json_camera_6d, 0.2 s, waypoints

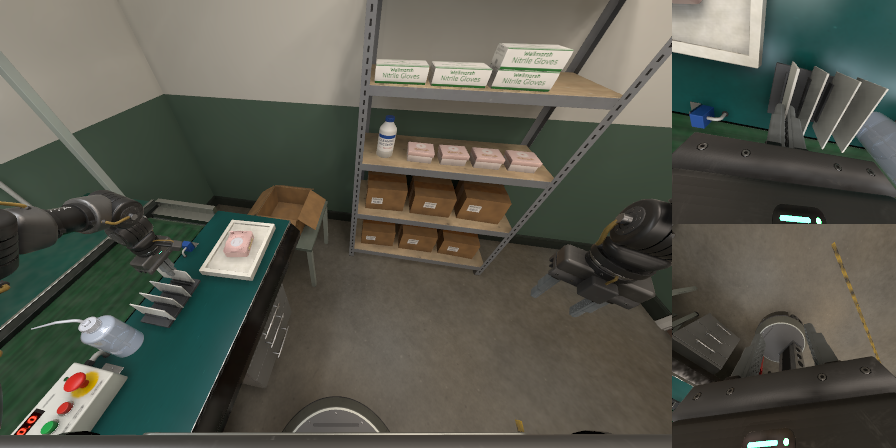R 447 155 454, 0 70 72, 80 43 -42, 56. L -550 158 749, 0 69 72, -18 71 -68, 2. Base. Head 0 46. Camera 741, 0 -70 -72
{"right": {"position": [0.447, 0.155, 0.454], "rotation": [0.600, -0.572, 0.559, 0.800, 0.432, -0.416], "gripper": 0.056}, "left": {"position": [-0.550, 0.158, 0.749], "rotation": [0.984, 0.128, -0.125, -0.179, 0.709, -0.682], "gripper": 0.002}, "base": [0.000, 0.000, 0.000], "head": [-0.001, 0.800]}

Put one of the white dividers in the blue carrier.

{"right": {"position": [0.447, 0.155, 0.454], "rotation": [0.600, -0.572, 0.559, 0.800, 0.433, -0.415], "gripper": 0.056}, "left": {"position": [-0.550, 0.124, 0.714], "rotation": [0.984, 0.127, -0.125, -0.178, 0.708, -0.683], "gripper": 0.000}, "base": [0.000, 0.000, 0.000], "head": [-0.001, 0.800]}
